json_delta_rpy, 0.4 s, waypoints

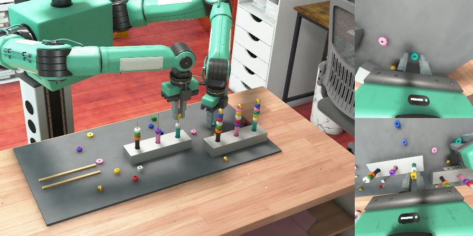R 638 34 133, 0 0 -100, 25 97 0, 14. L 636 211 28, -1 -1 -100, -23 97 0, 31. Camera 1613 -985 1035, -58 60 -54, 70 71 4

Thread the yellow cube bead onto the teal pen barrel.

{"right": {"position": {"x": 0.5, "y": 0.1, "z": -21.0}, "rotation": {"roll": 0.1, "pitch": 0.0, "yaw": 0.0}, "grip": 0.10}, "left": {"position": {"x": -0.4, "y": 0.6, "z": -5.5}, "rotation": {"roll": -0.2, "pitch": -0.2, "yaw": 0.6}}}
